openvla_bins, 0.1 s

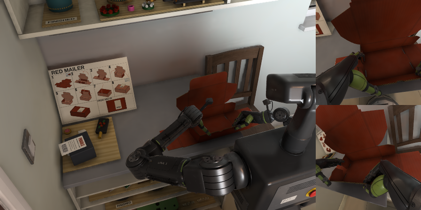R 384 105 1302, -78 62 10, -27 -47 84, 0, tips 14 30 123, 20 40 122, 4 49 126, -12 55 121, -27 65 109. L 211 124 1268, 53 65 55, 46 32 -83, 96, tips 24 5 125, 24 -131 106, 3 -133 108, -13 -131 105, -30 -124 85. Base. Camera 1794, -3 -75 -66

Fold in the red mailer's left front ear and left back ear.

127 127 129 119 131 125 0 128 128 128 128 128 128 128 128 128 128 128 128 128 128 128 127 129 128 128 128 128 255 128 128 128 128 128 128 128 128 128 128 128 128 128 128 128 128 128 128
